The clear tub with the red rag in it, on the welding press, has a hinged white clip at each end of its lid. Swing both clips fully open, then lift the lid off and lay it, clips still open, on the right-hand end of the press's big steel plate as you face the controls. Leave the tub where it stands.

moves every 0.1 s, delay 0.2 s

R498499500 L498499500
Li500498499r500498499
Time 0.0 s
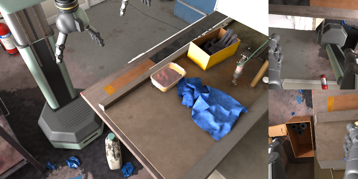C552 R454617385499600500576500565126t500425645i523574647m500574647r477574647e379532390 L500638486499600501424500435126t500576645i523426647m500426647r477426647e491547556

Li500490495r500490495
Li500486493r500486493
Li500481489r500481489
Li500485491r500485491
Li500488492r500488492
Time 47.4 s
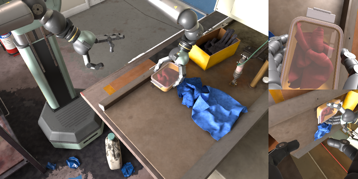C552 R473648406570572498559444558053t500464632i523603629m500535634r477603629e364595363 L539688417456582463424488564098t500564644i523447647m500448646r477445646e501610482

hold
hold
Rt500498503m500502503 L498499502500501498500t500476502i500514500m500512500r500507501
Rt500495507m500505507 L497499501501501497500t500492501i500505500m500504500r500502500
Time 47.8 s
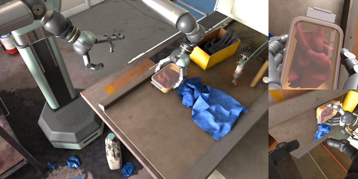C552 R473649406570572498560444558053t500464632i523603629m500535634r477603629e364595363 L539688416455583467426487566098t500564644i523447647m500448646r477445646e498611477

Rt500492511m500507511 L497499501502501496500t500501500i500499500m500499500r500499500
Rt500490510m500508509 L497498501504501495500
Rt500489506m500510505 L496498501505501494500i500499500m500499500r500499500
Rt500489503m500510502 L496497502505501493500t500500501i500499500m500499500
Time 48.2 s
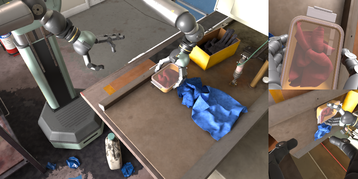C552 R473649406570572498560444558067t500457641i523603629m500542643r477603629e364595363 L539688416459586470427488567102t500567644i523446647m500447646r477444646e498609477

Rt500489501m500511501 L497496502505501493500t500502500i500497500m500497500r500497500
Rt500489500m500511501 L497496502505502493500t500504500i500492500m500492500r500493500
Rt500489499m500511500 L497496501506502492500t500505500i500489500m500489500r500490500
R499499500501501500500m500508500 L498495501506502492500t500502502i500488500m500491501r500490501
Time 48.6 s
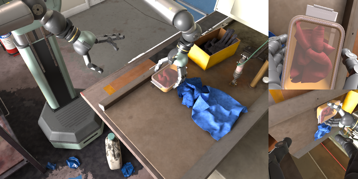C552 R473648406570572498560444558094t500443645i523603629m500555647r477603629e364595363 L539687417467592477427490567106t500568644i523444647m500445646r477442646e498605477

R503500499505503501500t500495500 L497495502506502491500t500502502i500490500m500492501r500491500
R508502498510506501500t500497500 L498494502505503490500t500503501m500493500
R512504497516509502500 L499490503506506488500t500502500m500495500r500498500
R515505495519511502500 L499487503507510487500
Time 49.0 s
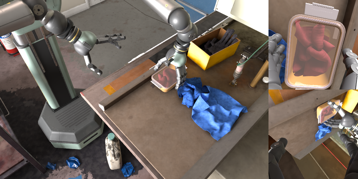C552 R474649406569572499562442553112t500435645i523603629m500564647r477603629e365595363 L539686417478597486428494569123t500572645i523429647m500432647r477429646e497601476

R516506494521512502500 L499483503507515487500
R516508494521512502500 L500483504506521488500
R516508495521511503500 L500485503503528492500
R516509496521511503500 L500489503501534496500
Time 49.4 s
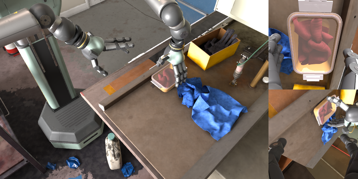C552 R481652404567574509570433523113t500433645i523603629m500564647r477603629e367601363 L540680418495600498441499581126t500574645i523428647m500428647r477428646e496594477

R516509495520511502500 L501492504500541499500
R516511495520512502500 L501493504501548500500e497500496
R516511495520512502500 L500494503501551500500e497503493
R516512495521512502500 L500496503501551500500e497502493
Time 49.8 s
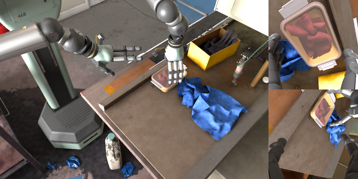C552 R489656402567572520574434490113t500433645i523603629m500564647r477603629e370610364 L542676420500600500492500600126t500574645i523428647m500428647r477428646e495587479

R515512495520511502500 L501496503501549500500e497502494
R515512495520511502500 L500497503501547500500e498504495
R515513495520511502500 L500498503500547500500
R515513495520511502500 L500498503500546500500e498503495
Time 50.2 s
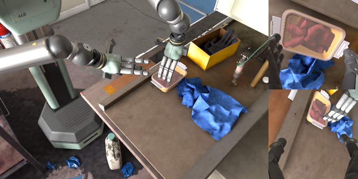C552 R496662400568567530572445458113t500433645i523603629m500564647r477603629e373619366 L543675420500600500562500578126t500574645i523428647m500428647r477428646e494586478

R515515496520511502500 L500497503501546500500e498506495
R515516495519512502500 L500498503501546499500e499506495
R514518495519512502500 L500499503501546499500
R514518496520511502500 L500500503500545500500e499504495
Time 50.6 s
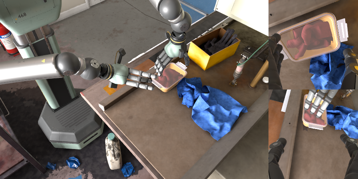C552 R504668397572559537564464432113t500433645i523603629m500564647r477603629e376628369 L543674421500600500598500520126t500574645i523428647m500428647r477428646e494586478

R514520496520511502500 L499499503500546500500e500506495
R514520496519511502500 L499499504501544500500
R512518497516509502500 L499499503501538500500e498505494
R508513497512507501500 L499499502500530500500
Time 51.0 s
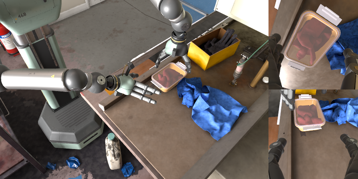C552 R511677396576551541552489415113t500433645i523603629m500564647r477603629e380638374 L544674422500600500589500455126t500574645i523428647m500428647r477428646e495587479

R503506498506504500500 L498500502500516500500
R500501500502502500500 L498499501500506499500
R498499501 L497498501
hold
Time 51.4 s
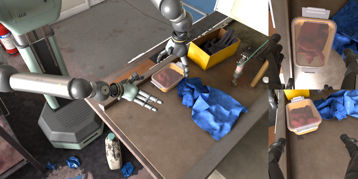C552 R514681394579546541545503411113t500433645i523603629m500564647r477603629e382643378 L545675423500600500567500426126t500574645i523428647m500428647r477428646e495586479

hold
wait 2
R499498501 L498499500
hold
hold
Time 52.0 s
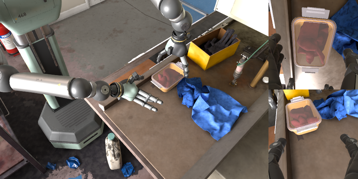C552 R514682395579546541544503410113t500433645i523603629m500564647r477603629e382643378 L545674423500600500567500426126t500574645i523428647m500428647r477428646e495586480

L498499501
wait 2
R503505505499499502500 L499503502t500497500i500503500m500503500r500503500
R508511511499499505500 L500508503t500494502i500503501m500503501r500504501
R512513516498499506500 L502512504500500501500t500499500i500501500m500501500r500501500
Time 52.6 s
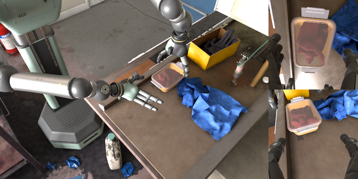C552 R515682395579546541545503411113t500433645i523603629m500564647r477603629e383643379 L545675422500600500567500426126t500574645i523428647m500428647r477428646e495586479

R515512518498500506500 L502514504t500498500i500501500m500501500r500501500e502517495
R516510518498500505500 L500512503t500489503i500506502m500506502r500506502e503518497
R516506517 L498511502t500501500i500500499m500500499r500501500
R515502516499500501500 L497509501t500498500i500501500m500501500r500502500
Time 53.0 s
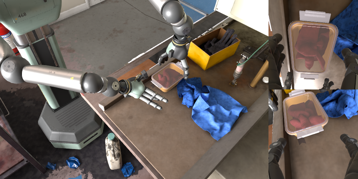C552 R521688401574554541545505411113t500433645i523603629m500564647r477603629e392640385 L546680424499600500567500426121t500570646i523431647m500431647r477431647e496590479

R513500516 L497508500t500492502i500504501m500504501r500504501
R512499515 L498506501t500503498i500499499m500499499r500498499
R511500514e523487530 L498504501
R509499512e520487529
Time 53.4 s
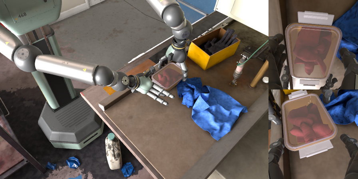C552 R528689408573555540546505411113t500433645i523603629m500564647r477603629e402635395 L546685424499600500567501426112t500564647i523435648m500435648r477435648e497594479

R506499509e514490525
Re509494516 Li500499500m500499500
Rt500501500
hold
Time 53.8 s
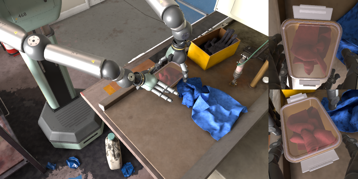C552 R533690412573555541546505411114t500433645i523603629m500564647r477603629e409631406 L546685424499600500567501426121t500570645i523432646m500432646r477432647e497594479

R496499501
hold
R496499501499500500500
Rt500502501
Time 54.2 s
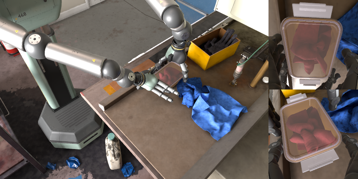C552 R534690412573555540545505411114t500433644i523603629m500564647r477603629e410630407 L546685424499600500567501426121t500570645i523431647m500431646r477432647e497594479

hold
Lt500497500i500502500m500502500r500502500
L499499504500499500500t500494500i500505500m500505500r500505500
L500499507500497500500i500505500m500505500r500505500
L501499507i500505500m500505500r500505500
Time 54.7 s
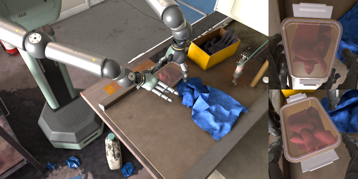C552 R534690412573556540546505411114t500433645i523603629m500564647r477603629e410630408 L546685424499600500567501426120t500570645i523432647m500432647r477432647e497594479

Rt500503501 L500499506500498499500t500498500i500505500m500505500r500505500
Lt500498500i500505500m500505500r500505500
L498498502500499500500t500499500i500505500m500505500r500505500
Lt500502500i500505500m500501500r500499500
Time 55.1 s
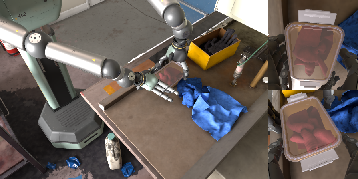C552 R534690412573556540546505411114t500433645i523603629m500564647r477603629e410630408 L547685426500600500569500428108t500565645i523439647m500439647r477439647e498594481

L498499500t500499500i500501500r500501500
Lt500487502i500504501m500505501r500506501
Lt500475502i500509501m500512501r500512501
Lt500469501i500515501m500516501r500516501
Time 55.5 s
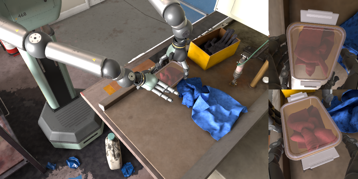C552 R534690412573556540546505411114t500433645i523603629m500564647r477603629e410630408 L547685426500600500570500429108t500566645i523442646m500441646r477440646e498594482

hold
Rt500503501 L497499499500501500500t500470501i500517501m500518501r500518501
L497499497500502500500
Rt500504500 L496499496500502500500m500517501r500517501
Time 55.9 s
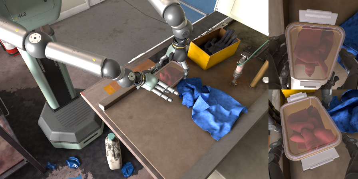C552 R534690412573556540546505411114t500433645i523603629m500564647r477603629e410630408 L547685426500600500570500429103t500563645i523442646m500442647r477442646e498594481

R496499502 L495499495500502500500
L495499495500502500500
Rt500499500 L496499496500502500500
Rm500497501
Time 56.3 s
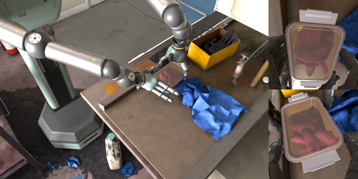C552 R533690411573556540545505411113t500435645i523603629m500566646r477603629e410630407 L547685425500600500568500427103t500563645i523443646m500442646r477442646e498594480

Rt500497500m500496501 L496499499
Rm500495501
hold
Rt500502500m500496501
R496499504t500505500m500498501e501500502
